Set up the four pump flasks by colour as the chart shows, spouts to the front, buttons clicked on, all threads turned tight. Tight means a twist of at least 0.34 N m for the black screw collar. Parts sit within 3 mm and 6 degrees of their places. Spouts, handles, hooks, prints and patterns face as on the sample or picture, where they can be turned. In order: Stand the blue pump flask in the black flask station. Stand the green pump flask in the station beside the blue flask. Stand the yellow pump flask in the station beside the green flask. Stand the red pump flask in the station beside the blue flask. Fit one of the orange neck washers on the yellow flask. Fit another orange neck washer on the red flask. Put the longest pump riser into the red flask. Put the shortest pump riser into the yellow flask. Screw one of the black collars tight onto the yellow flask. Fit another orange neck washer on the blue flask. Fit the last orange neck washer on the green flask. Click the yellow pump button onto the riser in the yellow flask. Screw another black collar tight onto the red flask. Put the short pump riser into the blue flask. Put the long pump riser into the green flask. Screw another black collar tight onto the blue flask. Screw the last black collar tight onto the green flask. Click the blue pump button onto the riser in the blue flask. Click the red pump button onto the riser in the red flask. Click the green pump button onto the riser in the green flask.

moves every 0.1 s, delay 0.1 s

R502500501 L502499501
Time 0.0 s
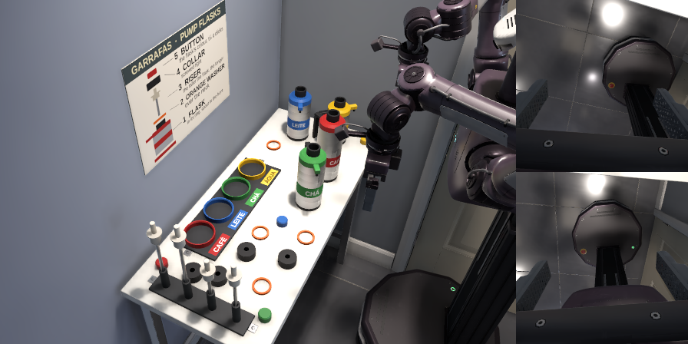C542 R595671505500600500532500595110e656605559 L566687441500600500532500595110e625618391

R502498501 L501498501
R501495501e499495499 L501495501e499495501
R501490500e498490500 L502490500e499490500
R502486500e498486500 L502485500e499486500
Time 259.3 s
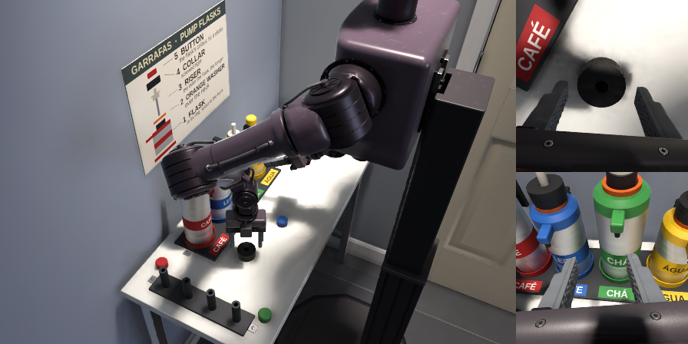C542 R509726516417548527532500595050e615674550 L493769467500600500600500503069e469650415

L500512500
L501509499
L501505499
hold
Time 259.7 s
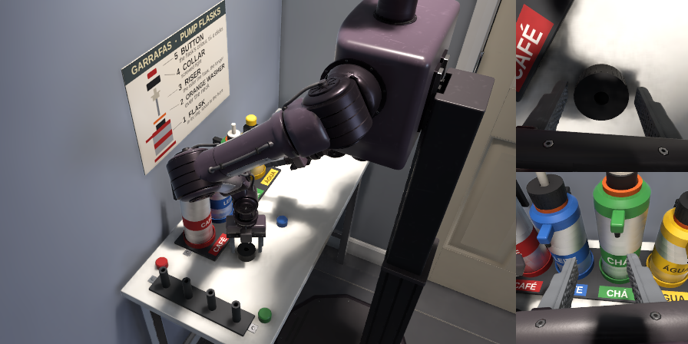C542 R509725516417548527532500595050e615674550 L493774467500600500600500503069e471653417

hold
L500499500500500500460
L500499500500500500460
L501499500500500500460
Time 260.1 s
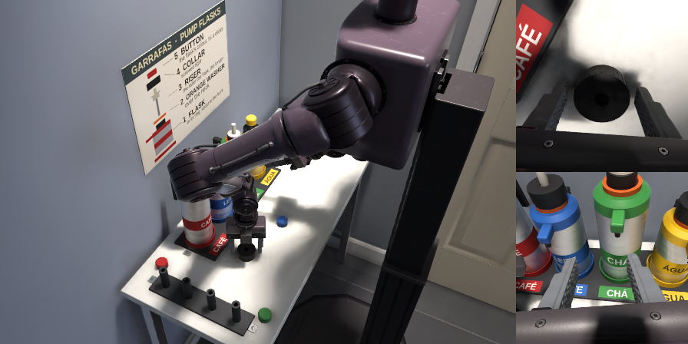C542 R509725515417548527532500595050e615674550 L493775467500600500600500503069e471653417

hold
hold
L500500499500500500460
R500499500500501500500 L500498499500500500490
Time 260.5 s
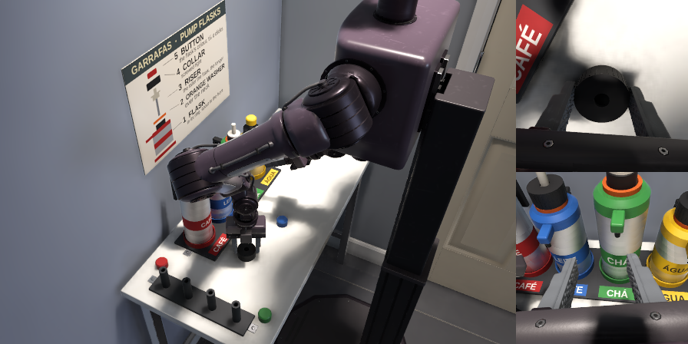C542 R509725516417548527532500595050e615674550 L493775467500600500600500503054e471653417

R496497506500503500500 L500491499500500500490
R491495512500506500500 L501481500500499500490
R488493515500509500500 L501469501500496500500e491484493
R487495517500510500500 L501460503500492500500e490481492
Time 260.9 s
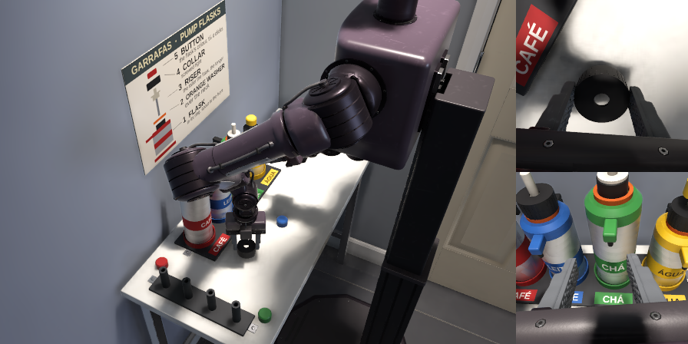C542 R506724519419548533538500593050e614675549 L493769467500600500600500504054e470651416

R483502515500506500500 L501454506500488500500e491481492
R480508512 L501452508500485500500e492482494
R481511510 L501452513500484500500
R485510509 L500454518499484500500
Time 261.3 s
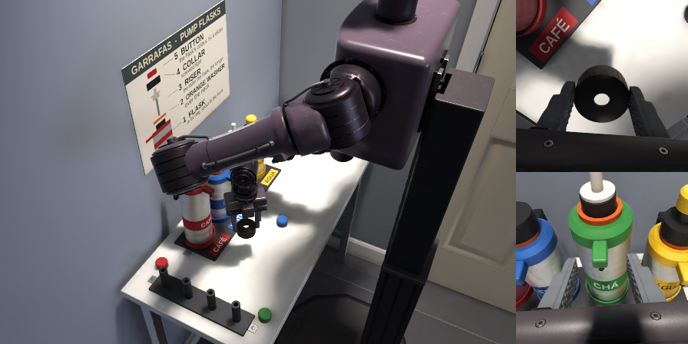C542 R498726526422548539545500589050e609678546 L493749470500600501597500523054e466643412

R492505504 L498456523499485500500
L497458528500486500500e495483521
L495460531500488500500e494472529
L492462532500489500500e495464533
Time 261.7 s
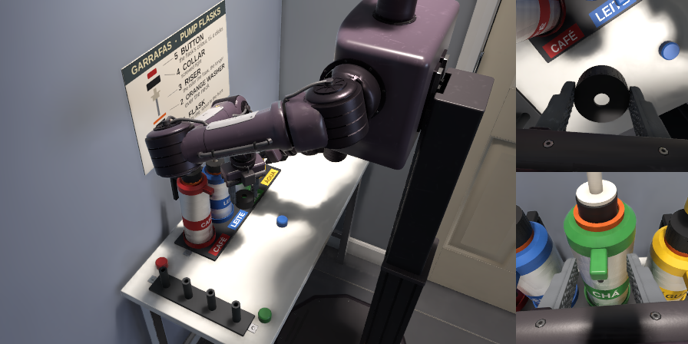C542 R494728527422548539545500590050e606679546 L491730481500600500590500544054e464636417

R501500500 L490465534500490500500e498467531
L488467534500491500500e502470531
L488467535500492500500e505468532
L488468537500493500500e508463532
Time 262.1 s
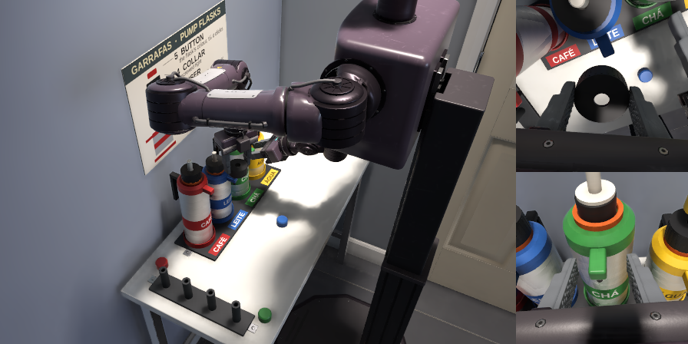C542 R494728528422548539545500590050e606679546 L486714497500600500582500557054e463622431

L489471538501492500500e512466533
L490473539500490500500
L494476542500487500500e518486535
L498483542501485500500e522488537
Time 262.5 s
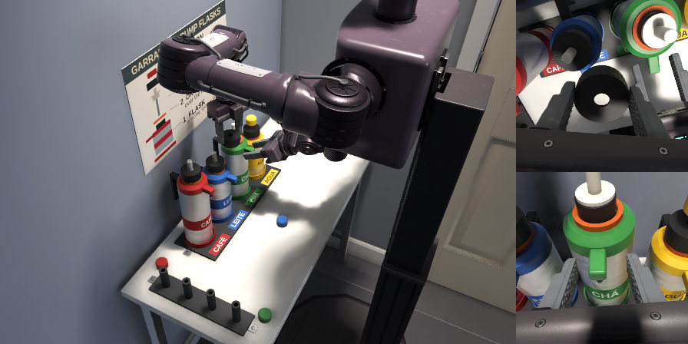C542 R495728528422548539545501590050e606678546 L481702514500600500573500568054e467608445

L502492538501485501500
L505499532501485500500
L505502522500487500500
L504502514500491500500
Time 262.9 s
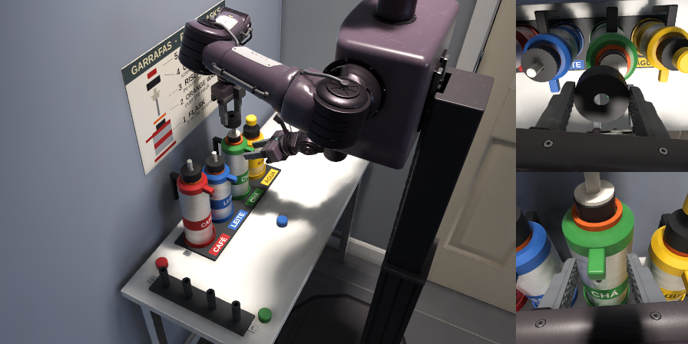C542 R495728528422548539545501590050e606679546 L482699531500600500556500583054e476607459

L502501506
L501500500501499500500
hold
hold
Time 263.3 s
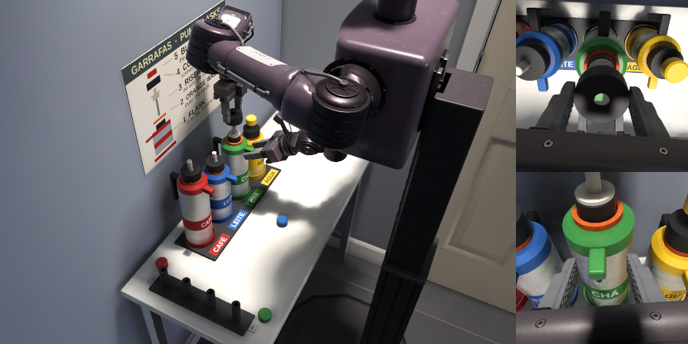C542 R495728528422548539544501590050e606679546 L483700534500600500551500586054e479608463

hold
hold
hold
L500499497
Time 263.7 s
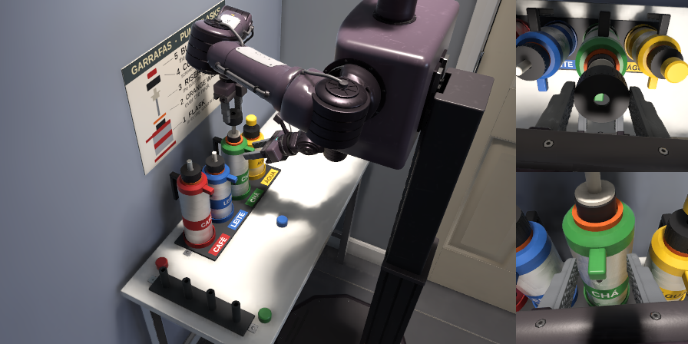C542 R495728528422548539544501590050e606679546 L483700534500600500551500586054e479608463

hold
hold
hold
hold
L501508499500503500500
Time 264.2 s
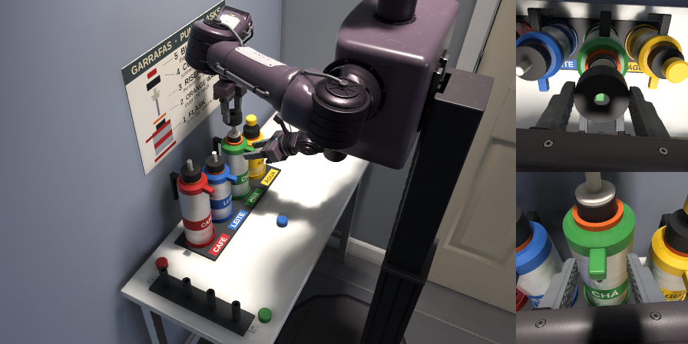C542 R494728528422548539544501590050e606679546 L483700533500600500551500586054e479608463

L501518499500505500500
L500523499500506501500
R501499498501500500460 L500524498500506501500
R501499498501500500460 L501520499500504500500
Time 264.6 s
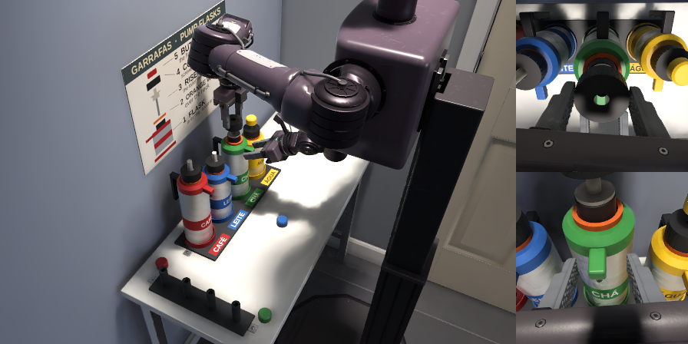C542 R495728528422548539544501590050e606679546 L483707534500600500556500583054e480612464

R500499498500500500460 L501514498500502500500
R500499499500500500460 L500511498
R501499499500500500470 L501510498e504503503
L500506498e503501503
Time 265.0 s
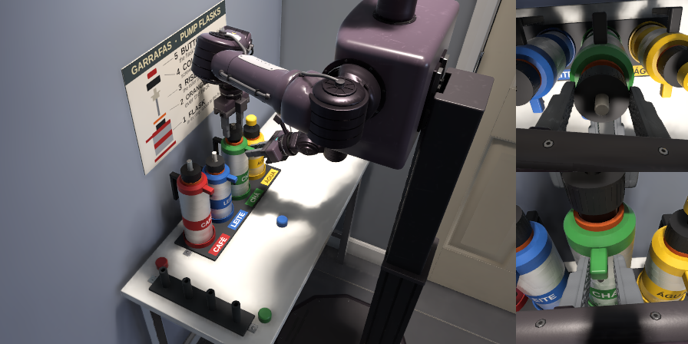C542 R494728527422548539544500590017e606679546 L483714534500600500559500580054e481616465

hold
hold
hold
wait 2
R500499499 L500501498500507500500
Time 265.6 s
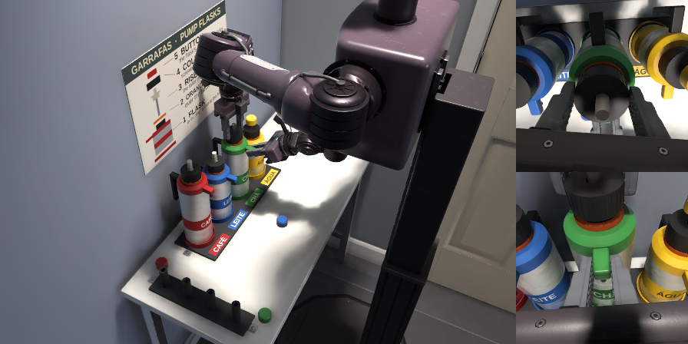C542 R495728527422548539544500590017e606679546 L483716534500600500559500580054e482616466

R500499498 L500501498500516500500
L500501498500527500500
L500501498500536500500
L500501498500544500500
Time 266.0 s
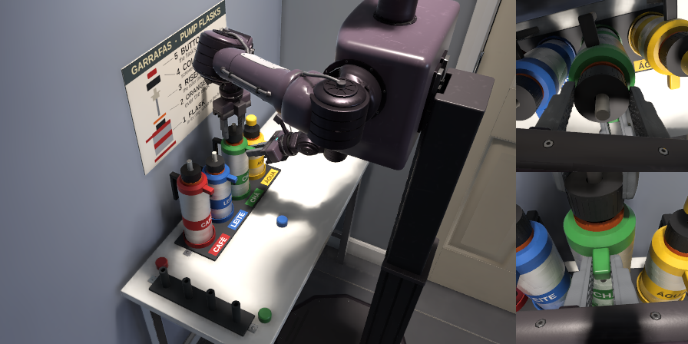C542 R495728527422548539544500590017e606679546 L483716534500600500576500565054e482615466

L501502498500550500500e503496504
R500500497 L501502498500553500500e501502502
R499499496 L501502497500553500500e500502501
R498499496 L500502497500553500500e499502501
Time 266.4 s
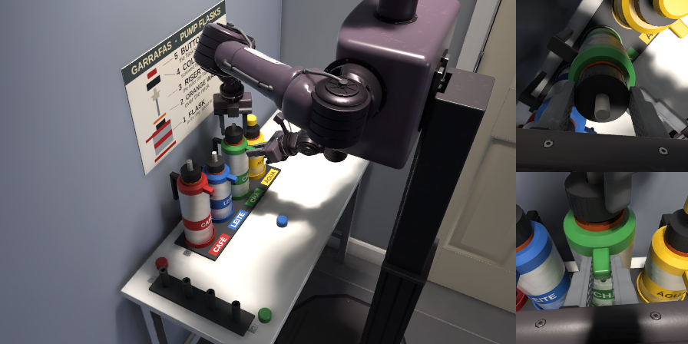C542 R495728527422548539545500589017e606679546 L483716534500600500600500498054e483612467

R498499495 L500502498500554500500e502503501
R499500496500499500500 L501502498500554500500e501501502
R500500498 L501502498500553500500e501501502
R501500499 L501502498500553500500e500502502
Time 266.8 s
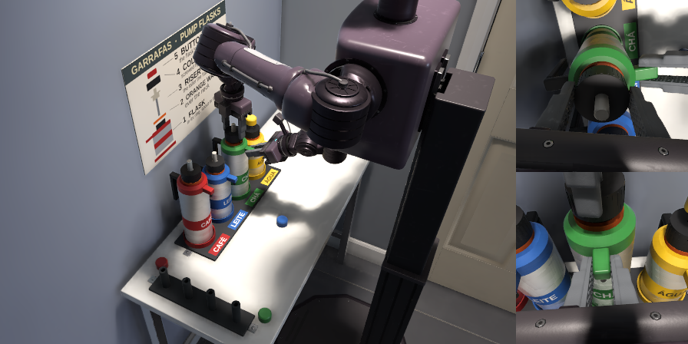C542 R494728527422549540546500589017e605680545 L483716533500600500568500426054e482612467

R501499500 L500502497500553500500e499503500
L500502497500554500500e500502500
L499502497500554500500e500500501
L499502497500553500500e500500501
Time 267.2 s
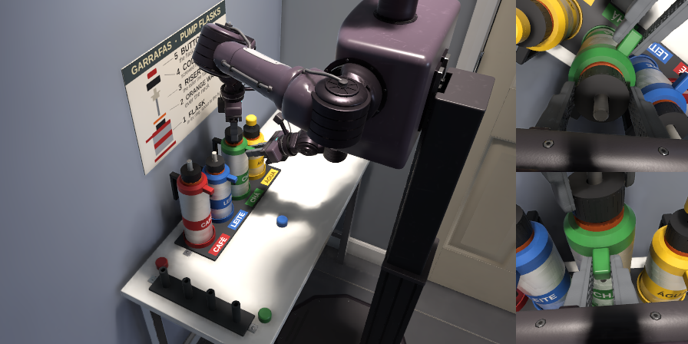C542 R494728527422548539545500589017e606679546 L484716533500600500504500400054e482612466

L499502497500553500500e501504500
L499502497500553501500e501504500
L499502498500553500500e501501502
L499502498500553500500e503501502
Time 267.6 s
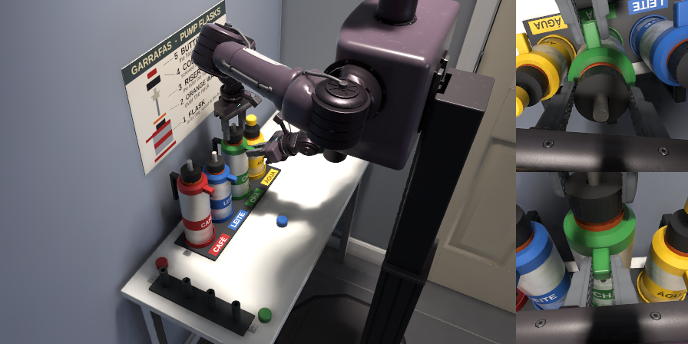C542 R494728527422548539545500589017e606680546 L484716533500600500424500435054e482612466

L499502498500554501500e500503501
L499502498500554501500e500503501
L498502498500553500500e501503501
L499502499500553501500e501503502
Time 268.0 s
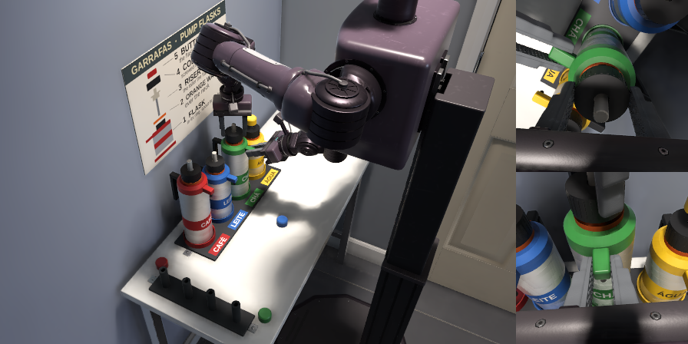C542 R494728527422548539545500589017e606679546 L483716533500600500400500510054e482612466

L499502499500553501500e501504502
L499502499500553501500e501501503
L499502499500554501500e502500503
L499501499500554501500
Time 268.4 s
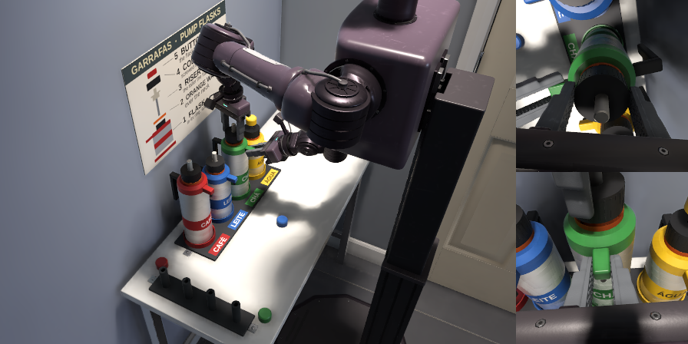C542 R494728527422548539545500589017e606679546 L483716533500600500438500578054e482612466

L500501499500552500500
L500501499500544501500e506494505
L500501499500534501512
L500501499500520500500
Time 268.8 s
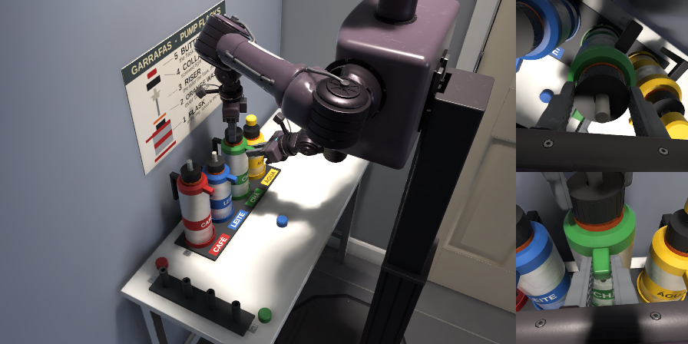C542 R494728527422548539545500589017e606679546 L483716533500600500508500600054e484608468

L500501498
hold
hold
hold
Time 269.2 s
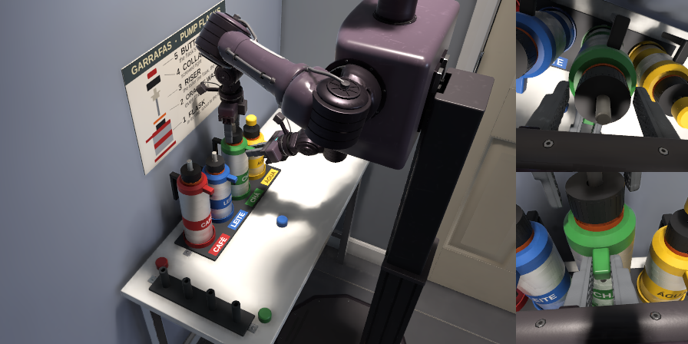C542 R494728527422549539545500589017e606679546 L482717533500600500525500597066e485608468

L501499498500499500500
L501499498500493500500
L501499498501485500500
L500499498501474501500
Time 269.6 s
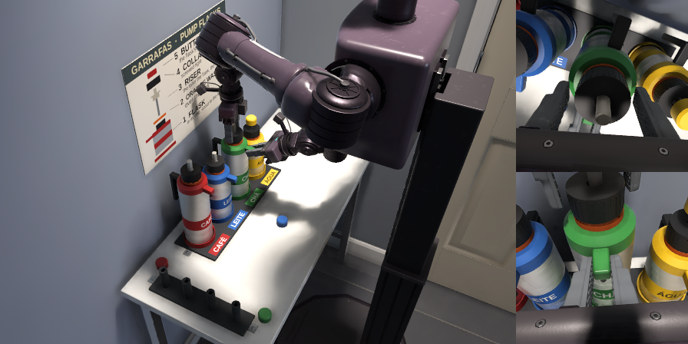C542 R494728527422548539545500589017e606679546 L482717533500600500521500598066e484608468

L500499498500464500500
L501499498500457500500
L501500497500451500500
L501500497500449500500
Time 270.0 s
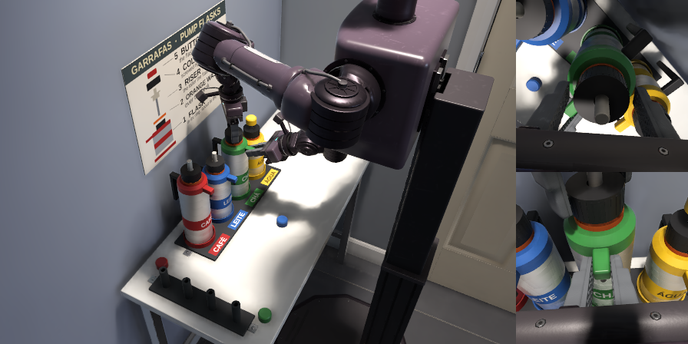C542 R494728527422549539545500589017e606679546 L483717533500600500470500595066e482612466

L501499497500448500500
L501499498500448500500
L501500498500449500500
L502500498500449501500
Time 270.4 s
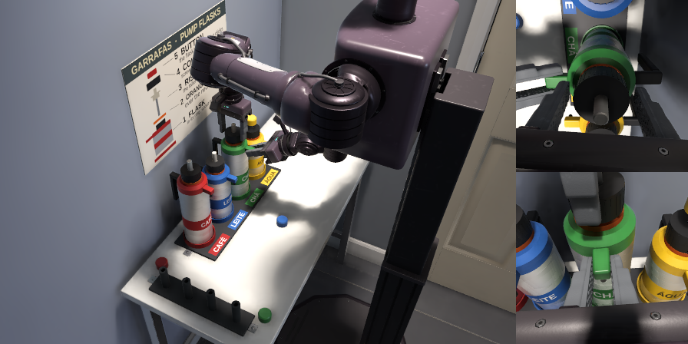C542 R494728527422549539545500590017e606679546 L483717533500600500411500545066e480618464

L502499498500448501500e501507500
L502499498500448500500e501504500
L502499498500449500500e501502500
L501499499500449500500e502499501
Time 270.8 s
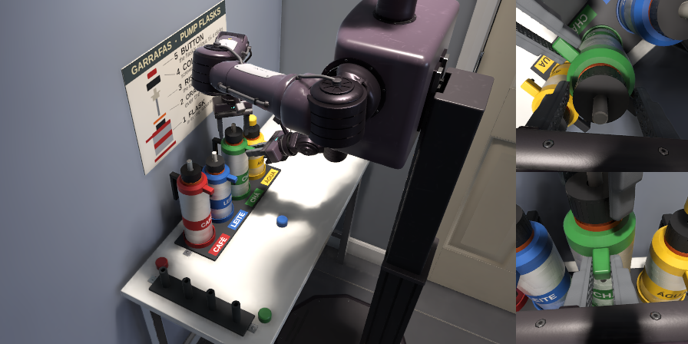C542 R494728527422548539545500589017e606679546 L483717533500600500405500469066e480622463

L501499500501448500500e501499501
L501500499500448501500e503501503
L501500499500450500500e503501504
L501499499500456500500
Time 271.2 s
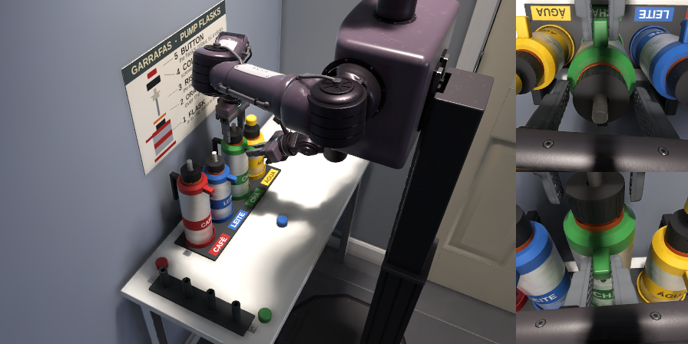C542 R494728527422549539545500589017e606679546 L483717533500600500455500411066e480622464

L501499499500466500500e502503502
L501499499500481500500
hold
hold
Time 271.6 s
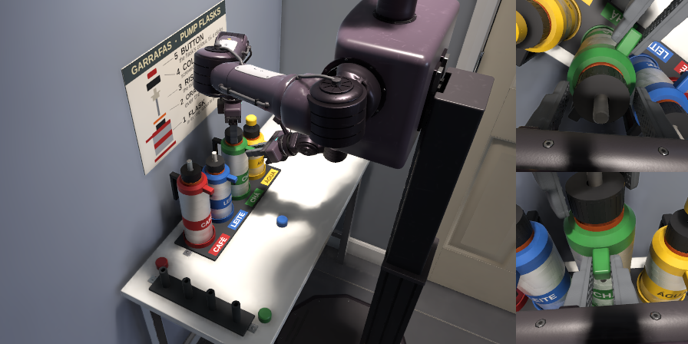C542 R494728527422549539545500589017e606679546 L484717533500600500504500400066e481623464

hold
hold
L500499498
R500499498
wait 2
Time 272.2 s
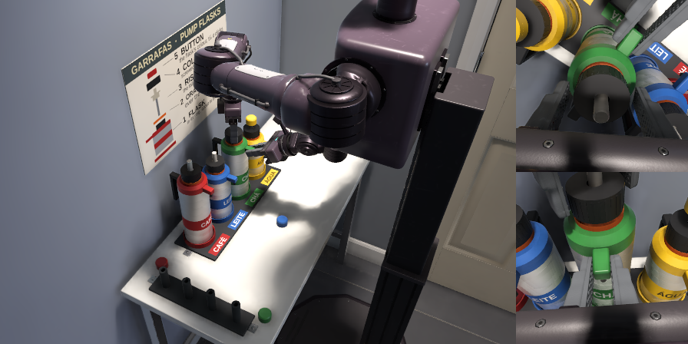C542 R494728527422549539545500589017e606679546 L483717533500600500504500400066e480623464

hold
L501499498500500500460
L501499498500500500460
L501499498501500500460
hold
L500500498500500500460
L500500498500500500490
